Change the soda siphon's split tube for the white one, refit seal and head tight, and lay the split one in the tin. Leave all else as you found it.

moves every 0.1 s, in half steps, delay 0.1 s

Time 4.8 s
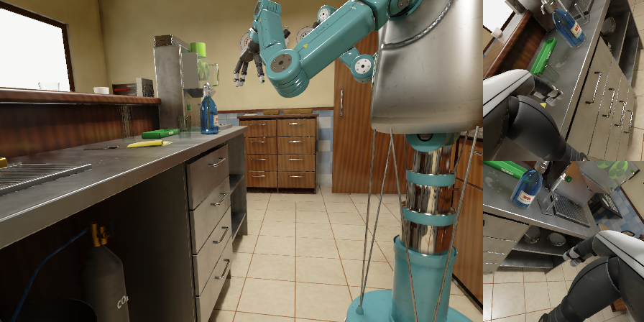C510 R569451585500600500436500577096t515488623i521606624m504606625e617460541 L505471510500600500564500423096t515512623i521394624m504394625e527474440

hold
R494500499502498502500t500506501i500494501m500494500 L502500500502498498500
R486500495508496503500t500511501i500489501m500488500e504508502 L504502502508496495500e501502490
R473502488516492505500t500511501i500488501m500488500e510516503 L510506505515494491500e504506478
R458502483523486508500t500512500i500488500m500488500e516524505 L517508507523490486500e514516475
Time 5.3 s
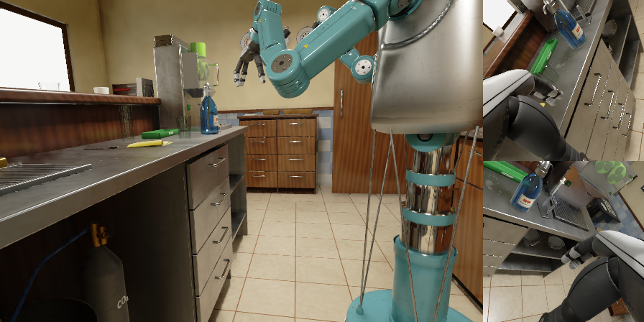C510 R566451585498600507434494575082t515498624i521595626m504596625e618462541 L506471510504600506566502425096t515512623i521394624m504394625e527474438

R442502475531480513500t500503500i500499500m500499500e521528508 L523510510531486481500
R427502466537476515500t500510500i500494500m500497500e530530520 L529514514538484475500
R422502454535474513500t500503500i500498500m500497500e526516528 L531516515542480472500
R423502442527476510500t500505500i500496500m500495500e517498533 L530518518546478470500
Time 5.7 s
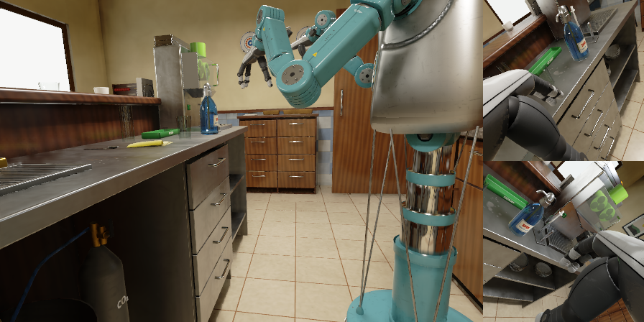C510 R553451580488595527426473561069t515506625i521589626m504592625e622466543 L512473514516594528573508433096t515512623i521394624m504394625e533481435

R436498435514480505500i500497500m500495500e500478526 L526520520548478470500
R454494432498488496500t500509500i500495500m500497500e485462515 L524520522546478470500
R476490432481496490500t501521498i500487499m500494499e475448508 L526520524546478470500
R497490436466502483500t500503500i500498500m500498500e472444504 L528522524546478470500
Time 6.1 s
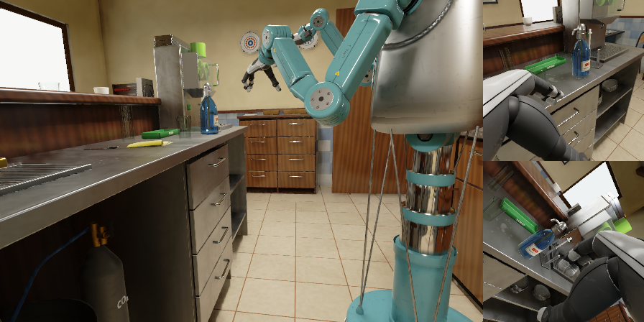C510 R541451566485594531419470550058t515512625i521584626m504586625e622462548 L518476519528574561585510449096t515512623i521394624m504394625e550494433

R512490447462506483500t500492500i500504500m500501500e476448502 L534522519546480472500e602534477
R519490460465508485500m500502500e484458503 L541522515544480472500e593520456
R516492473471508486500m500501500e490468505 L545520508540482475500e586512455
R513494483479506492500e494478504 L543516504534484479500e577506463
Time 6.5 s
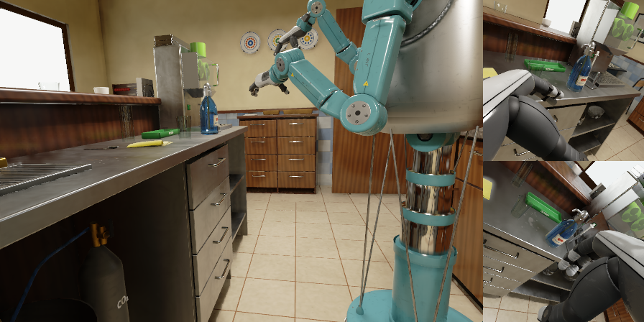C510 R544449555497600507420493559060t515510624i521585626m504585625e618452549 L525480524529543585594505465096t515512623i521394624m504394625e571501429

R507498493490502495500 L534512503525488486500e560502471
R502500498496500498500 L526508500517492489500e540498479
R500500500 L516504499509496493500
L506502499
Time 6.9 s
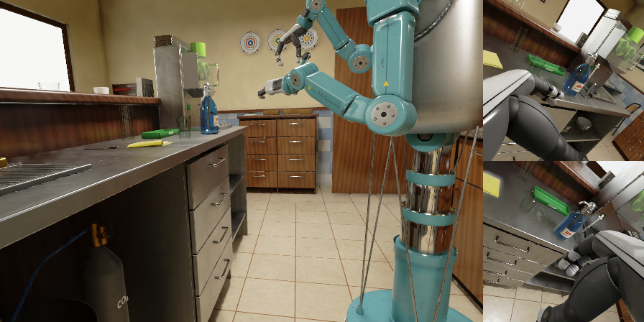C510 R545449553500600500420500561062t515508624i521585626m504585625e617449550 L532481524526525593596500474096t515512623i521394624m504394625e586502422

hold
hold
hold
B502499501
B507497504
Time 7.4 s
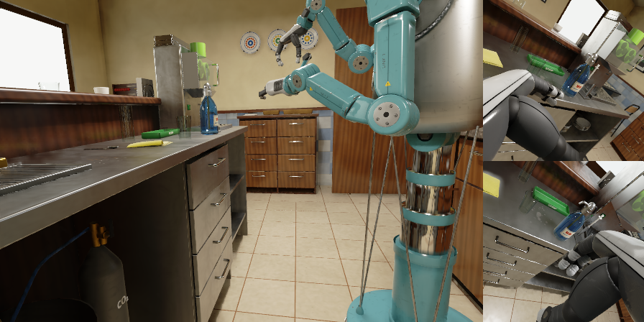C510 R545448553500600500420500560062t515508624i521585626m504585625e617449550 L532481524525525593596500474096t515512623i521394624m504394625e586502423

B514493507
B521490510
B528487514
B534484517
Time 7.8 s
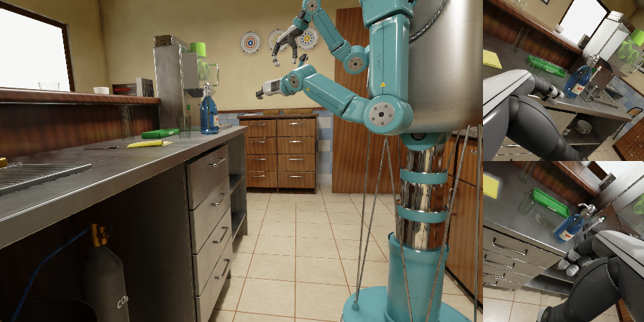C510 R541448558500600500419500559062t515508624i521585626m504585625e614449555 L529481529523525594597500476096t515512623i521394624m504394625e585502427

B539481520
B545478522
B550476525
B553475527
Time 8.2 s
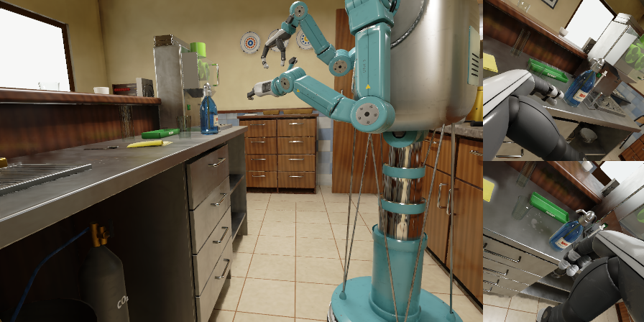C510 R530448571500600500415500553062t515508624i521585626m504585625e604449572 L520481542517525595598500482096t515512623i521394624m504394625e583502443

B556474528
B559473530
B562472531
B563471531
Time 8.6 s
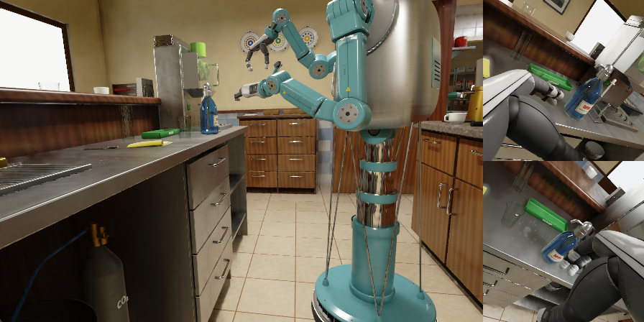C510 R514448588500600500411500545062t515508624i521585626m504585625e587449595 L506481558508525596600500491096t515512623i521394624m504394625e578502465

B563471531
B562471531
B561472531
B559473530
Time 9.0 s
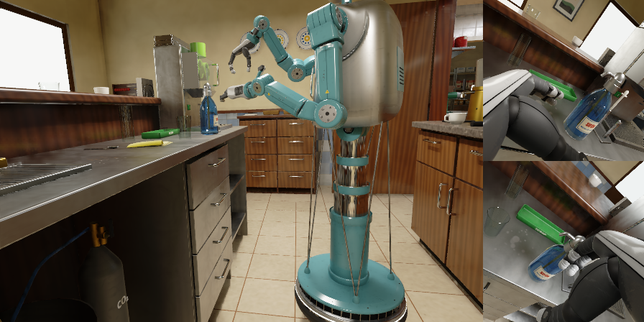C510 R494448606500600500407500536062t515508624i521585626m504585625e566449620 L489481574499525597600500501096t515512623i521394624m504394625e569502488

B556474528
B552475526
B548477525
B544480522
